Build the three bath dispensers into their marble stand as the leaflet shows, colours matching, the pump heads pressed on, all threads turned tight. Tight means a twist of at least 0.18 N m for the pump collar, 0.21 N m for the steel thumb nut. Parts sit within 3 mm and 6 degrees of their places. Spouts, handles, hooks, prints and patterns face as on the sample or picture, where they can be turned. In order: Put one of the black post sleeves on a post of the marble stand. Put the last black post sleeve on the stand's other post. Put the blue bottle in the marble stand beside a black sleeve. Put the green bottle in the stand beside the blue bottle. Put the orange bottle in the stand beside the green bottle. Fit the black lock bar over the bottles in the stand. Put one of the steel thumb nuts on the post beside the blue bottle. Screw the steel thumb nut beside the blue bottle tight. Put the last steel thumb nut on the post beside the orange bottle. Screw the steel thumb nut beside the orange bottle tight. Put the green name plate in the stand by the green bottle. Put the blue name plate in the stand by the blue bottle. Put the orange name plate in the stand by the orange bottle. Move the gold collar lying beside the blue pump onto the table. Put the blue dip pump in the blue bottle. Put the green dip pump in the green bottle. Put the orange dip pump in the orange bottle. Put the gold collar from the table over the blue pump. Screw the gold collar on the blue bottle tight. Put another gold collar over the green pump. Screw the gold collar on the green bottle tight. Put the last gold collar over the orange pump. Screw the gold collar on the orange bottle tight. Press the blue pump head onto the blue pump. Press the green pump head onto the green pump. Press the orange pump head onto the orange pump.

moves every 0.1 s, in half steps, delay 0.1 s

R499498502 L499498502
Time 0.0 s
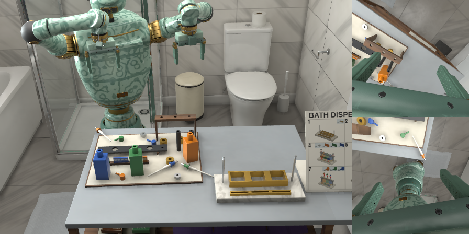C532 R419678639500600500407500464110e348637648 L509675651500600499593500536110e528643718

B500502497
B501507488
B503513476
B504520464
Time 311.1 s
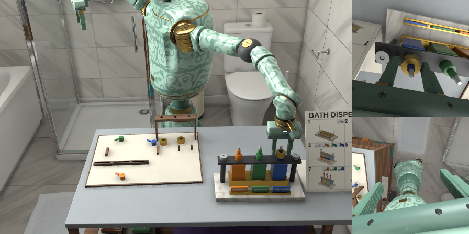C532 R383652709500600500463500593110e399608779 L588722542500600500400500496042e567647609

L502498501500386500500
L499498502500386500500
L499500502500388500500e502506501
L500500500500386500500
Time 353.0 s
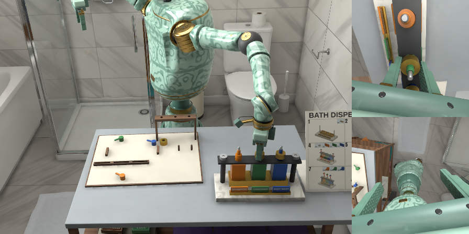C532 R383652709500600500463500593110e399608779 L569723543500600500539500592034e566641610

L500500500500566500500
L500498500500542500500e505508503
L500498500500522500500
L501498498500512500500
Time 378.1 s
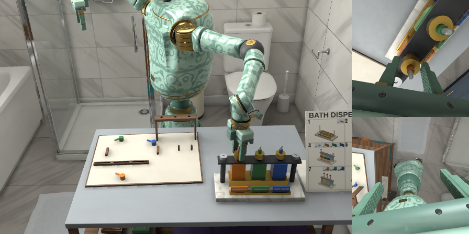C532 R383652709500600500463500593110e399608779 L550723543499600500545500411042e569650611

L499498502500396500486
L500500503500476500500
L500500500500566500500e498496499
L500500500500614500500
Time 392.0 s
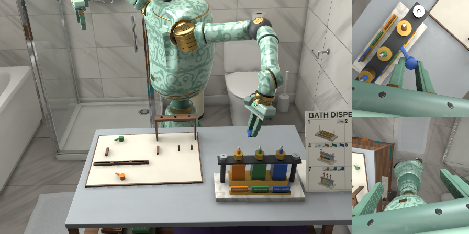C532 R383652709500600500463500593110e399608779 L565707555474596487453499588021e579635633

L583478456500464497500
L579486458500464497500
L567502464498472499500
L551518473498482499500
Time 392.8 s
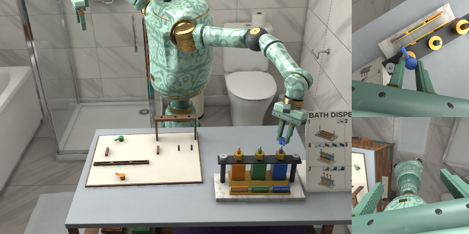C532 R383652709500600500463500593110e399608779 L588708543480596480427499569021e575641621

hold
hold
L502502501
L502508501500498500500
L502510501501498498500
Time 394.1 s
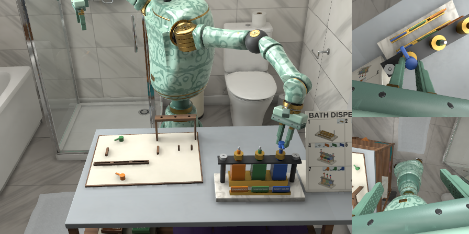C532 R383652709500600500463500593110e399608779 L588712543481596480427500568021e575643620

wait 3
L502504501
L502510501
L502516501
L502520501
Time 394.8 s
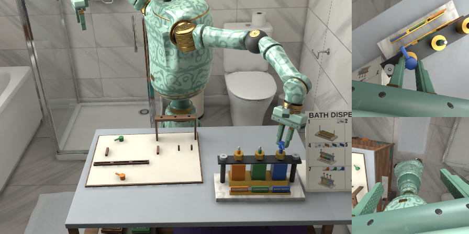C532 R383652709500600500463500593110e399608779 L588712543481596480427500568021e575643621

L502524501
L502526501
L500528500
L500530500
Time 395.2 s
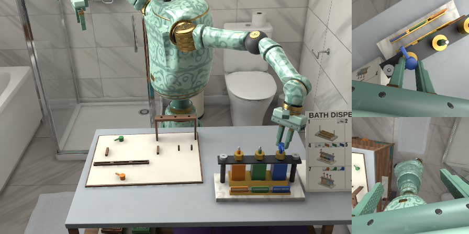C532 R383652709500600500463501593110e399608779 L588714543481596479427500568021e575645621

hold
hold
hold
hold
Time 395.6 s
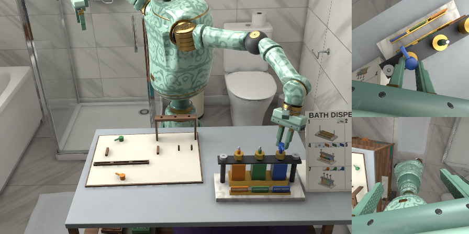C532 R383652709500600500463501593110e399608779 L588714543481596478426500568021e575645621

hold
L501520498
L501512498
L501504498
L500500500503500500510
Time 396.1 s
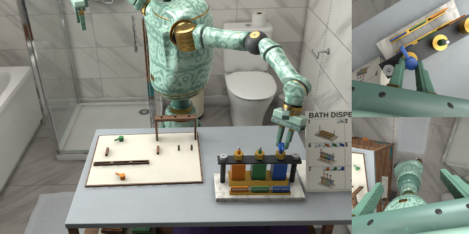C532 R383652709500600500463500593110e399608779 L588714543481596480427500568021e575645621

L502498501
hold
hold
L500496500
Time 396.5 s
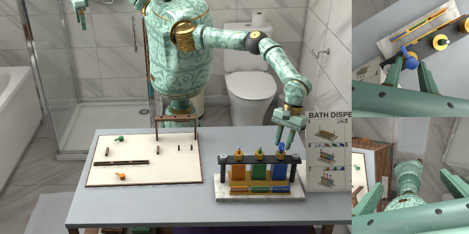C532 R383652709500600500463500593110e399608779 L588714543481596480427499568031e575644620

L500484500
L498468499
L497442500
L493420500500502500507
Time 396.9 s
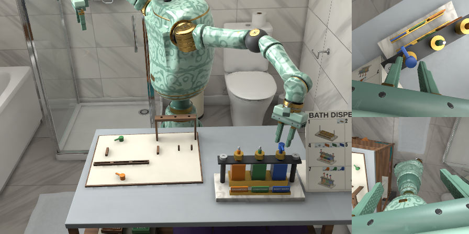C532 R383652709500600500463500593110e399608779 L588709543481596480427499568031e574642620

L476412503
L456418503501502498500
L429444506504502498500
L407476507504504498500e497466518
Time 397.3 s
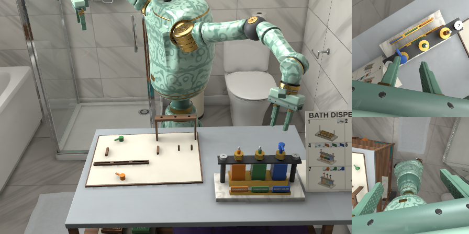C532 R383652709500600500463500593110e399608779 L583693543482596481427500569038e573631623

L397508510504504498500
L396528512504504498500
L395538513504504498500
L396538512504504498500
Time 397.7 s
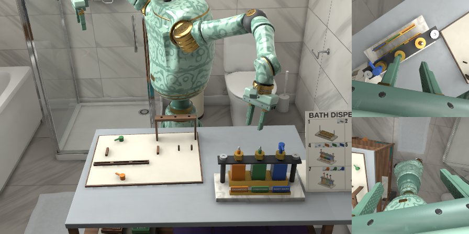C532 R383652709500600500463500593110e399608779 L562693545484597484429500570038e572625625

L396538512504504498500
L396540512e484506471
L396540512504504498500e483510468
L397538513504504498500
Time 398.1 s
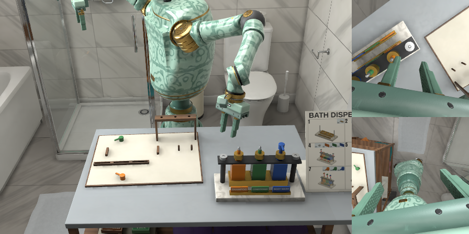C532 R383652709500600500463500593110e399608779 L537703548486598487431500572038e569624621

L397536517504504498500
L397538525502504497500
L401536533502504497500
L404534542504502498500
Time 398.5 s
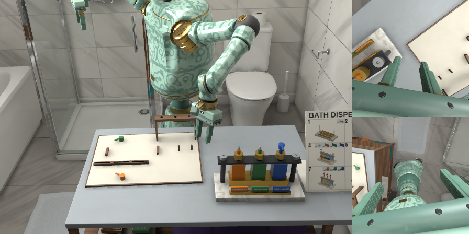C532 R383652709500600500463500593110e399608779 L515711553488599490433500574038e563625612

L408532550504502498500e471518465
L409532558504504498500e471522465
L415530565502504497500e468522465
L419530570502504497500e467528464
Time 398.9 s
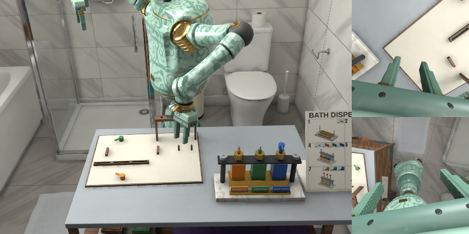C532 R383652709500600500463500593110e399608779 L495718564490599493435499576038e556629604

L419528572504504498500
L419528572505504496500
L419528572
L419528572504502498500
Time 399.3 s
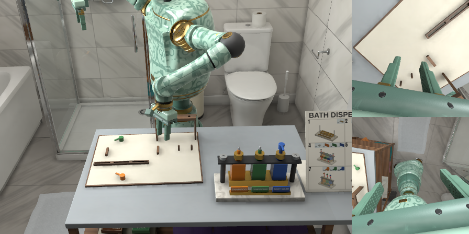C532 R383652709500600500463500593110e399608779 L478724579493600495437499578038e547636595

L419528572504504498500
L420528571503504495500
L419528572503504495500
L419530572504504498500
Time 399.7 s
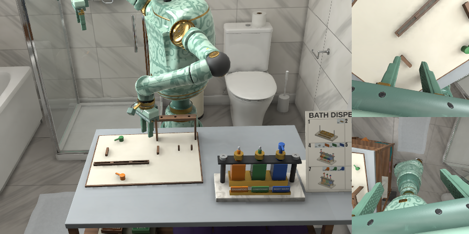C532 R383652709500600500463500593110e399608779 L461730595496600498439499579038e534651587

L420528571504504498500
L420528571502504497500
L420528571502504497500e399568507
L428528564502504497500
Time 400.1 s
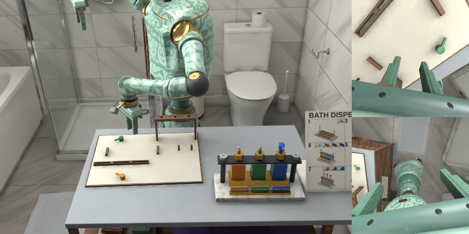C532 R383652709500600500463500593110e399608779 L444736610499600500441499581038e515670585

L443528553
L459528540501502498500
L473524525
L483520517
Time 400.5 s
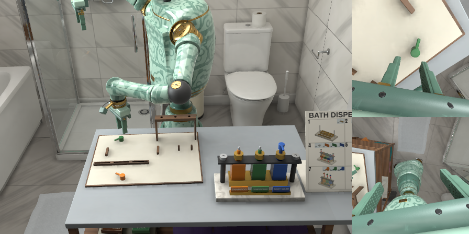C532 R383652709500600500463500593110e399608779 L432742620501600501443499582038e498679588

L491512509
hold
hold
hold
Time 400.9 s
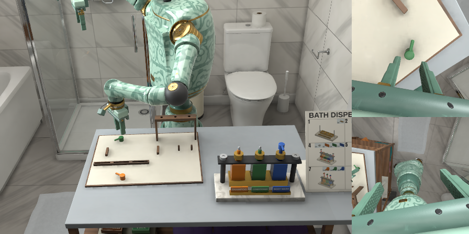C532 R383652709500600500463500593110e399608779 L430745622500600501442499582038e495682590

hold
L501512498
L500528497
L500540497497500500500
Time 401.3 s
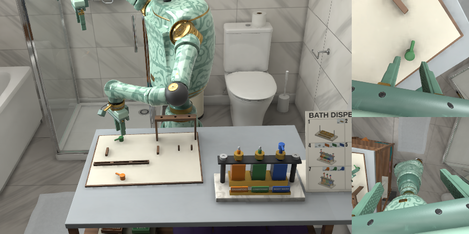C532 R383652709500600500463500593110e399608779 L430746622500600502442499582038e496682590

L501546498
L501538498
L501524498
L500510500
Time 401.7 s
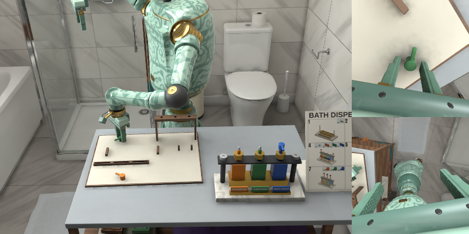C532 R383652709500600500463500593110e399608779 L430754621500600500443500582038e495686592

hold
hold
L502498501500500500475
hold
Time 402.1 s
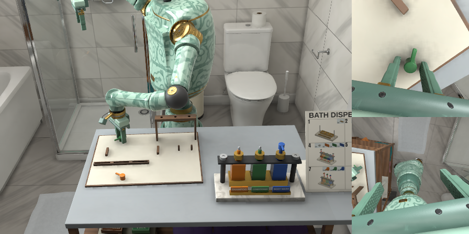C532 R383652709500600500463500593110e399608779 L430756621500600500442500582033e495687592

hold
L500500500
L500498500
L500484500
L500470500500500500490
L500468500
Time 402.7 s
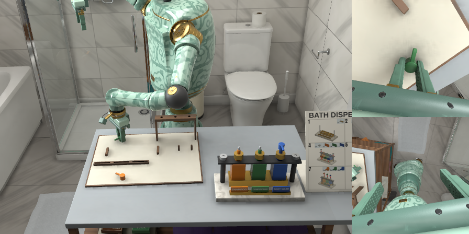C532 R383652709500600500463500593110e399608779 L430755621500600500442500582021e495686592

L502474501
L502484501
hold
hold
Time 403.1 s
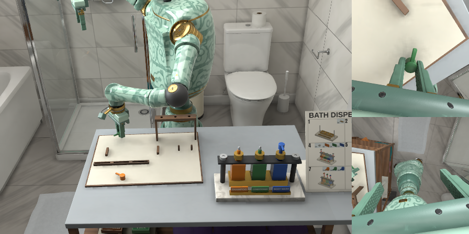C532 R383652709500600500463500593110e399608779 L430749621500600500442500582021e495684591

L500500500
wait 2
L510488497500498500500
L523474489500494500500
L545466475500490500500
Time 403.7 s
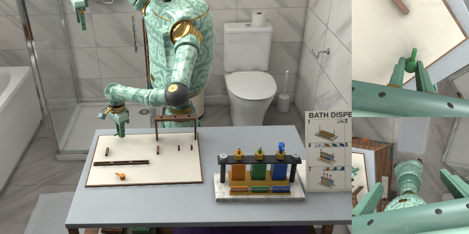C532 R383652709500600500463500593110e399608779 L431748621500600500442500582021e496683590

L564464465500488500500
L584464454500484500500
L595466450500482500500
L597466446500480500500
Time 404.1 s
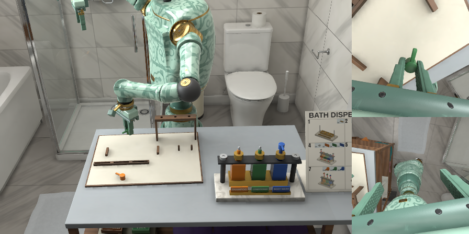C532 R383652709500600500463500593110e399608779 L443741614500600500435500576021e510675586

L597468446501480498500
L596468448501482498500
L597466446500482500500
L599466447500480500500
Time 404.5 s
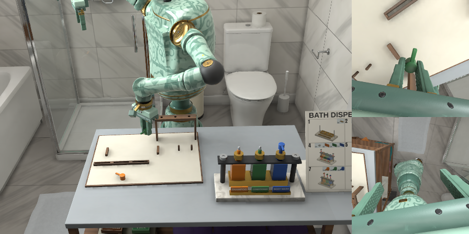C532 R383652709500600500463500593110e399608779 L464734602500600501425499566021e531655586

L598468449500480500500
L597468446500482500500
L597466446500482500500e557430555
L598466445500480497500
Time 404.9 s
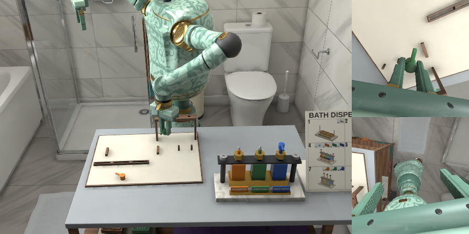C532 R383652709500600500463500593110e399608779 L484728591499600501417499555021e546633595

L599468447500480497500
L599468447500480500500
L597466446500482500500
L597466446498482499500
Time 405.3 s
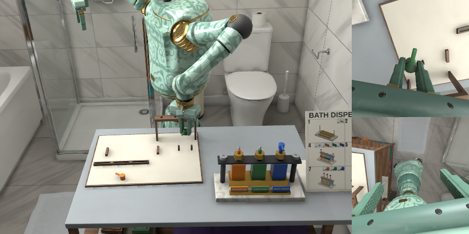C532 R383652709500600500463500593110e399608779 L505721579499600501409499542021e556622607

L597468446498480499500e529488538
L597468446500480500500e526496533
L599468447501482498500e519498526
L596468448500482497500
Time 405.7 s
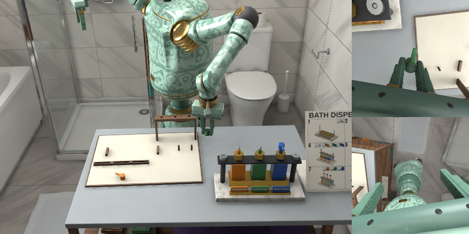C532 R383652709500600500463500593110e399608779 L526714567499600500404499529021e562618616

L596466448498482499500
L597466446498480499500
L597470446500480500500
L597478446500482500500
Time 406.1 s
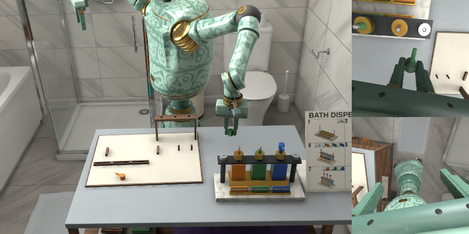C532 R383652709500600500463500593110e399608779 L546707556499600500401499515021e564619618

L589488451498484499500
L572504461500488497500
L551520473500492497500
L532528483
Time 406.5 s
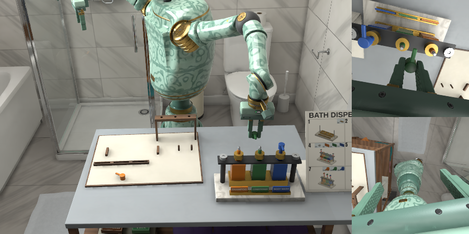C532 R383652709500600500463500593110e399608779 L565705546499600501400499504021e563624613

L516526492
L505516496
hold
hold
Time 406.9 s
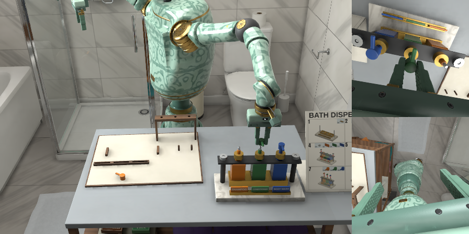C532 R383652709500600500463500593110e399608779 L569710543499600500400499502021e563628610

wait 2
L499500502
L499504502
L497508500
L497510500
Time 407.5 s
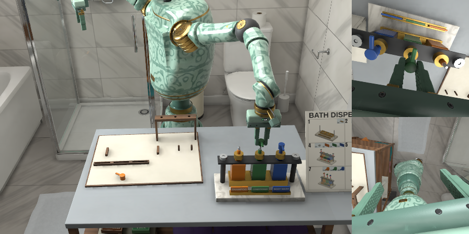C532 R383652709500600500463500593110e399608779 L569710543499600500400499502021e563628610

L500510500
L502510501
L502510501
L499506502
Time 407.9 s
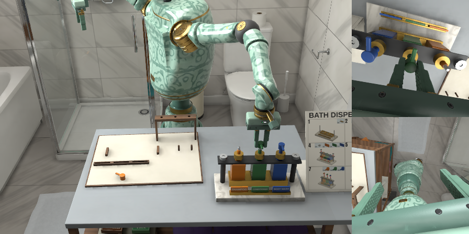C532 R383652709500600500463500593110e399608779 L569713543499600500400499502021e563629610

L500498500
L500498500
hold
hold
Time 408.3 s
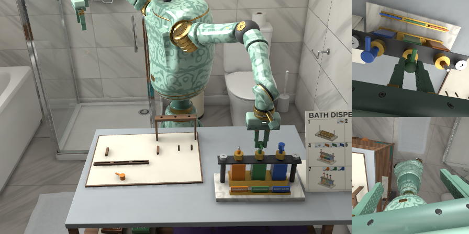C532 R383652709500600500463500593110e399608779 L569713543499600500400499502021e563629610

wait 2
L500504500
L500510500
L500516500
L500518500
L500522500503500500500
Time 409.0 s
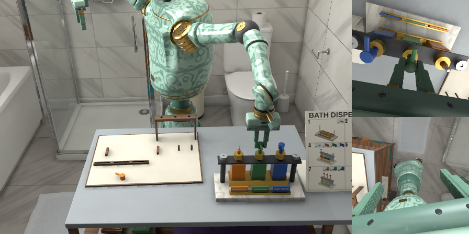C532 R383652709500600500463500593110e399608779 L569713543499600500400499502021e563630610

L500526500
L500530500
L500528500
L500528500
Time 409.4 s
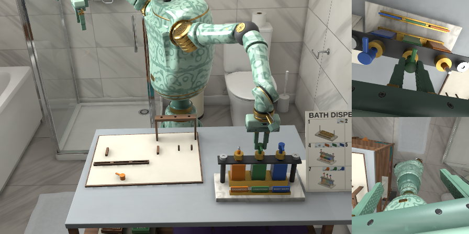C532 R383652709500600500463501593110e399608779 L569715543500600500400500501021e563631609

hold
hold
L500520500
L500512500
